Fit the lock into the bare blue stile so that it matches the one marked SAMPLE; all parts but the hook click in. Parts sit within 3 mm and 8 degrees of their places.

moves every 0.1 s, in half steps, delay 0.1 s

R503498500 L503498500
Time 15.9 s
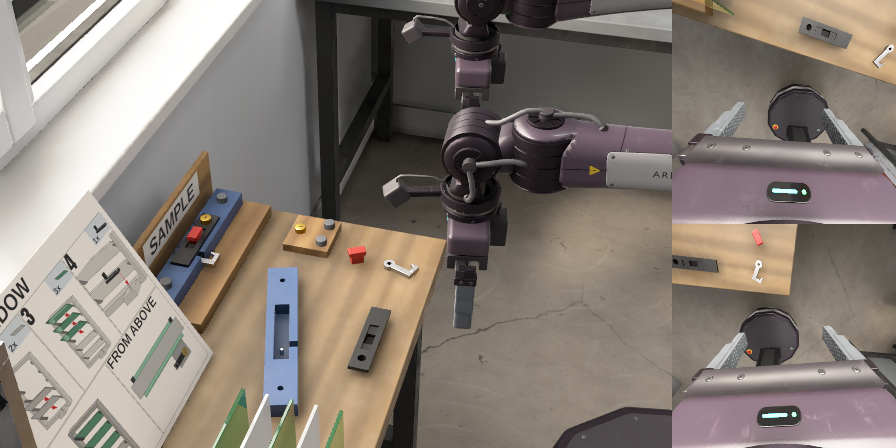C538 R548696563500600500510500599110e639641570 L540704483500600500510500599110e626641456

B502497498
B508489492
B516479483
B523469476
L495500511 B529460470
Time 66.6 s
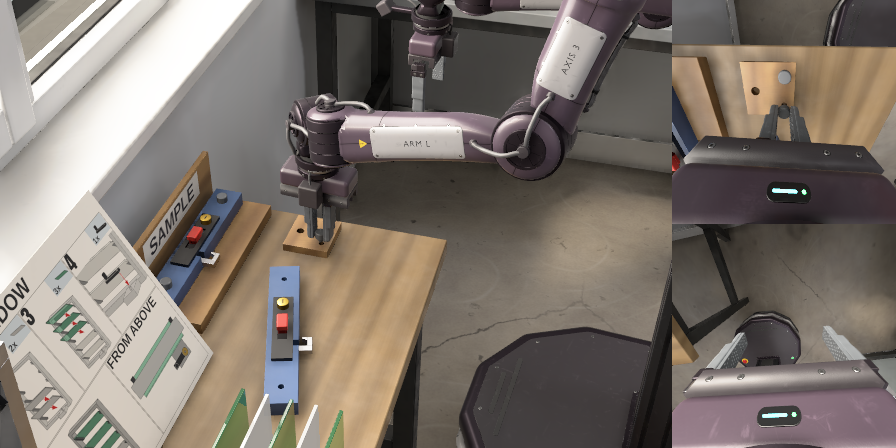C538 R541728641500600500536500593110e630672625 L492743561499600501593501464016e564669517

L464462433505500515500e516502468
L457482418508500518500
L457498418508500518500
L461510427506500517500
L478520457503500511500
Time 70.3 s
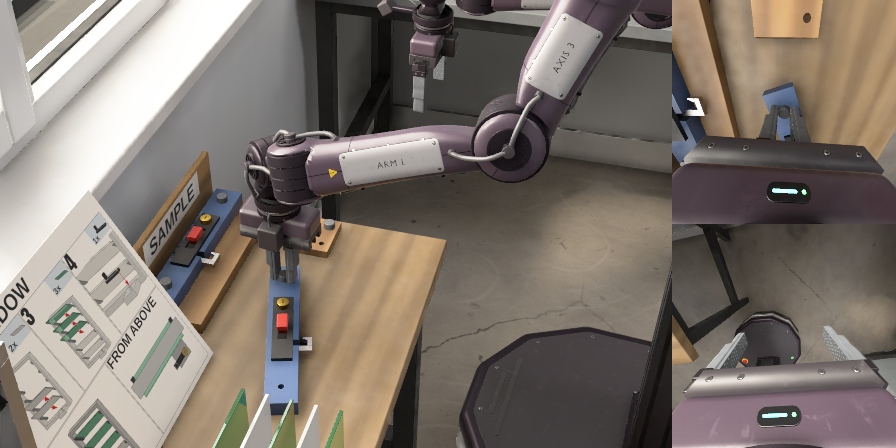C538 R541727641500600500536500593110e630672625 L479746537500600500593500464016e555665510

hold
hold
L503508500
L503500500
L503494500
L503488500
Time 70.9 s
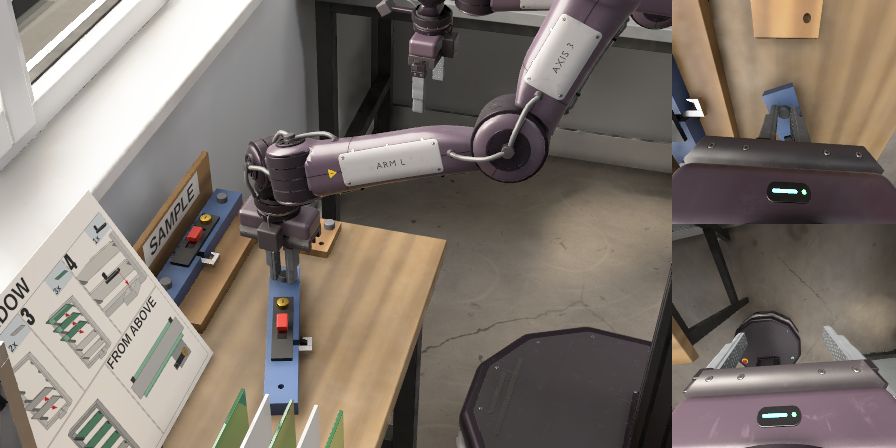C538 R540728641500600500536500593110e629672625 L479746537501600500593499464016e555665510

L503486500
hold
hold
hold
L501500501
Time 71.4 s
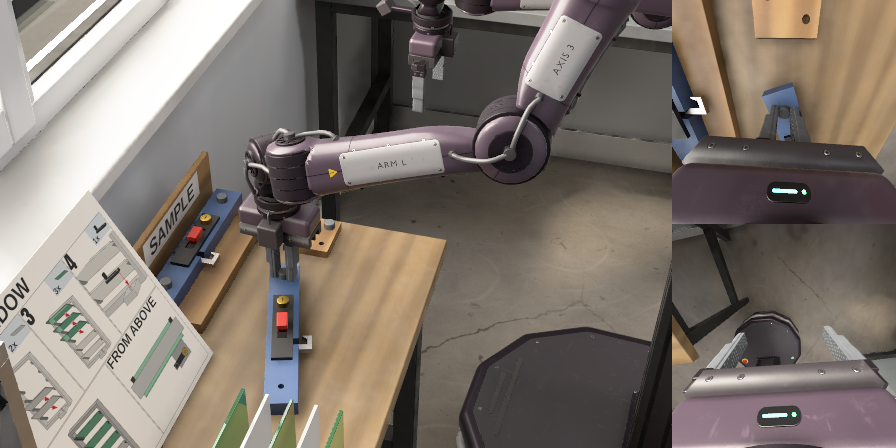C538 R541727641500600500536500593110e630672625 L479744537500600500593500464016e556665510

L503502500
L503502500
L503502500499500501513
hold
L503500500
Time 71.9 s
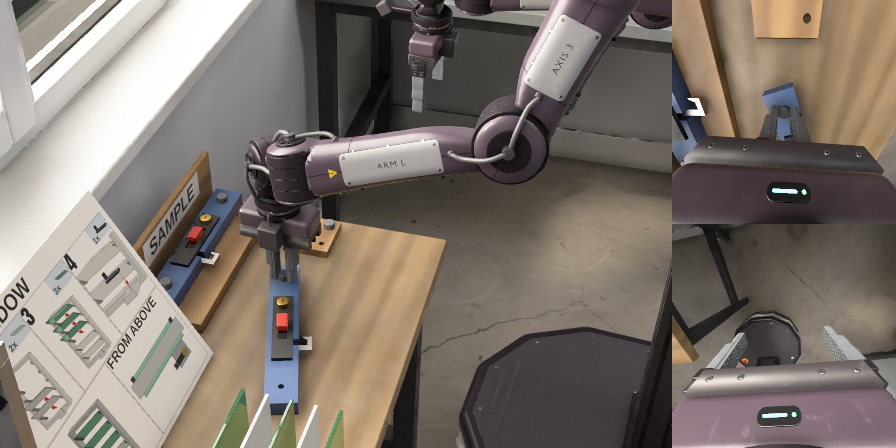C538 R540727641500600500536500593110e630672625 L479745537500600500593500464016e556665509

hold
hold
hold
L503494500
L503482500
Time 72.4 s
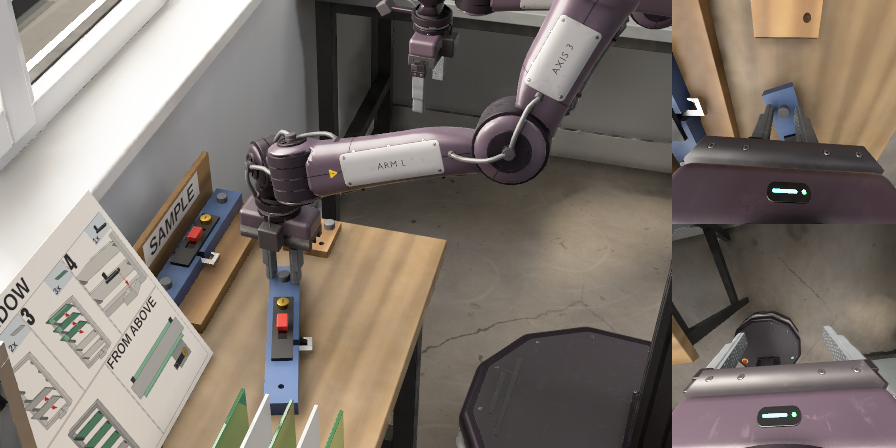C538 R541727641500600500536500593110e630672625 L479746537500600500593500464029e556665509

L503468506500500500503
L513458527
L527458550
L539472573
L545488587
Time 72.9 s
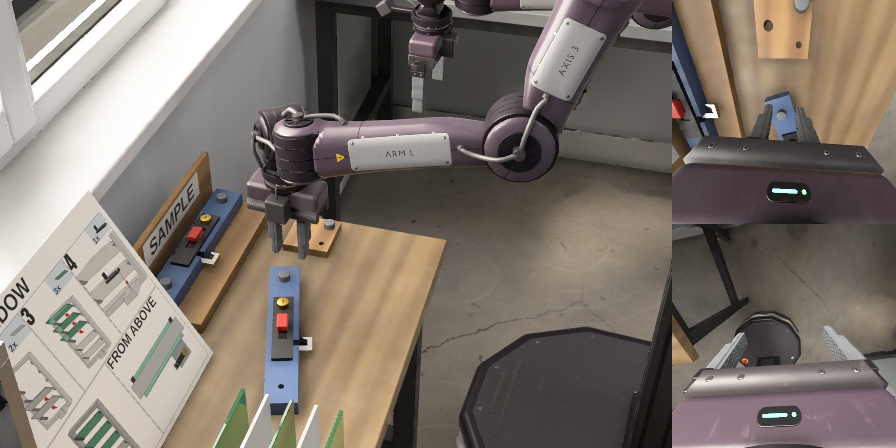C538 R540727641500600500536500593110e630672625 L483737545500600500593500464032e559667514

L546496591
L546500588
L542508581
L536518570
L521526542
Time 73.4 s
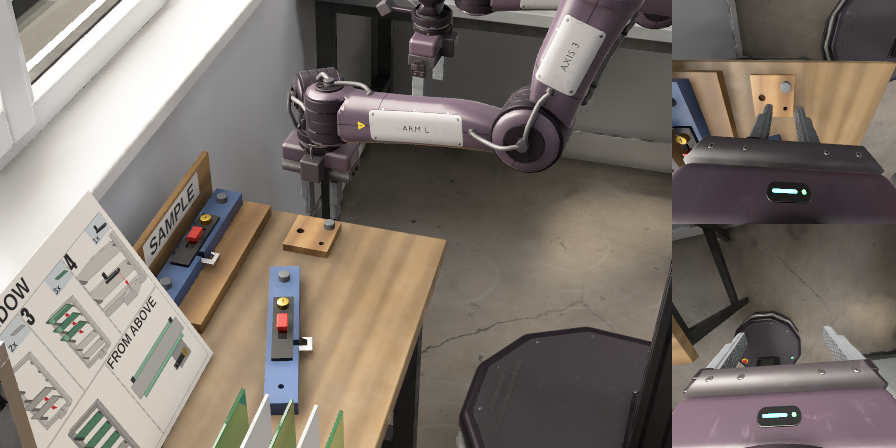C538 R541728641500600500536500593110e630672625 L495737569500600499593500464032e564669521

L509528514
L503518500503498500500
L501506499
L501502499500500500500
L503500500
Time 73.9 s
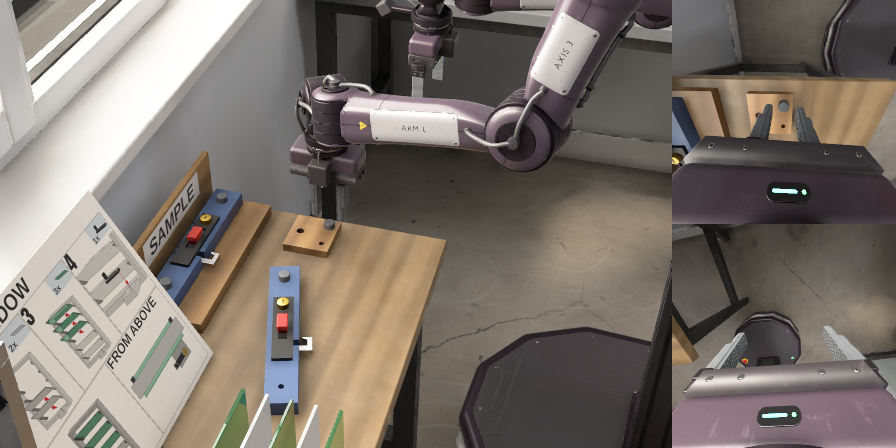C538 R540727641500600500536500593110e630672625 L496743572500600500594500465032e563669521

hold
hold
hold
L501510499
L501520499
L500522497
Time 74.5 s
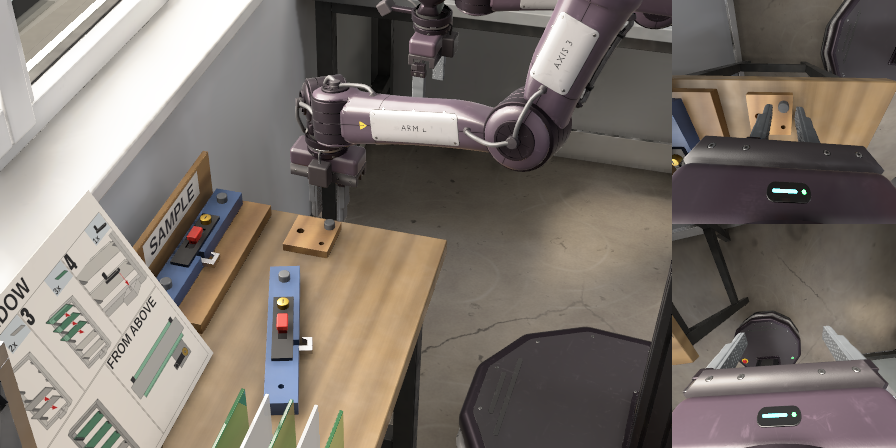C538 R541727641500600500536500593110e630672625 L496744572500600500593500464032e562668521

L500520500
L500512500
hold
hold
L503498500500500500468
hold
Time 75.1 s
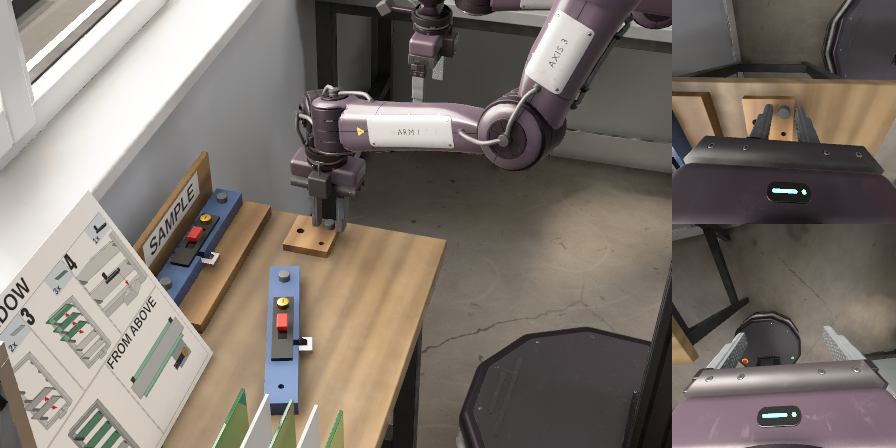C538 R541727641500600500536500593110e630672625 L496748572500600500593500464032e560668520

hold
hold
hold
hold
L501496499
L501482499
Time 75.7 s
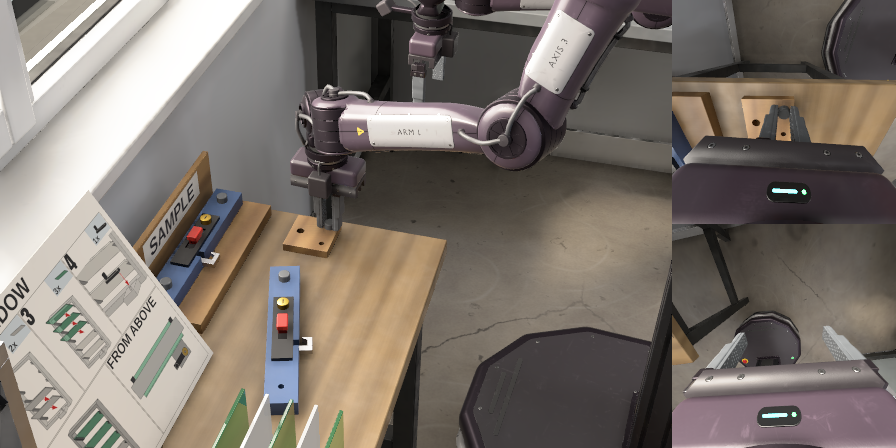C538 R541728641500600500536500593110e630672625 L496748572500600500593500464016e560668520

L503466497
L500446486501500501500
L496434469
L493452438500500503500e534510499
L486478413500500506500
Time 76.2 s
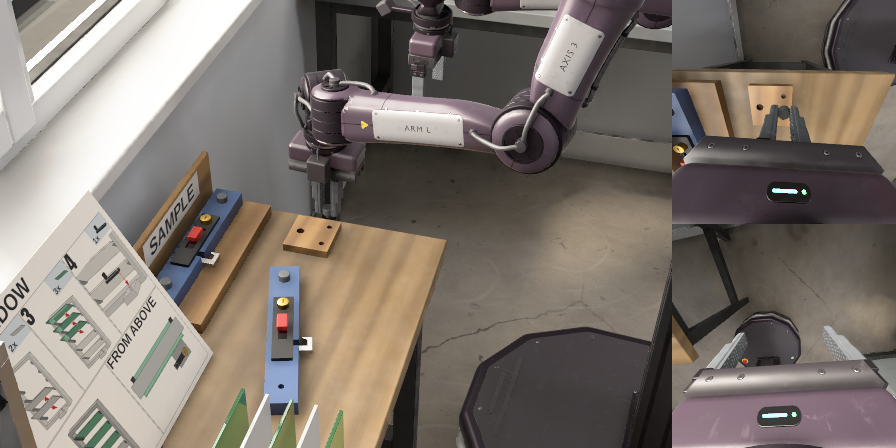C538 R541728641500600500536500593110e630672625 L496737569499600501593501464016e565669521

L483494399502500507500
L483498396503500506500
L485498400503500506500
L485498400502500507500
L485498400502500507500
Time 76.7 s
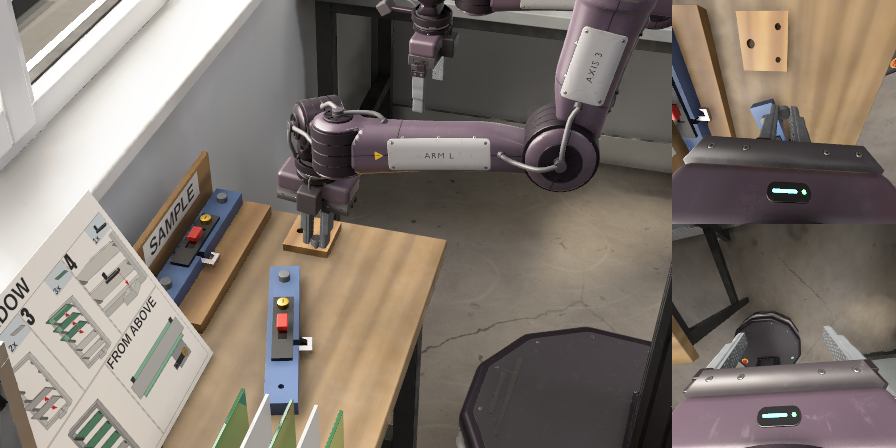C538 R540727641500600500536500593110e630672625 L491734542494600503593507465016e572671512

L485498400502500507500
L486500401502500507500
L485498400503500506500e499490460
L485498400503500506500e496488463
L485498403502500507500
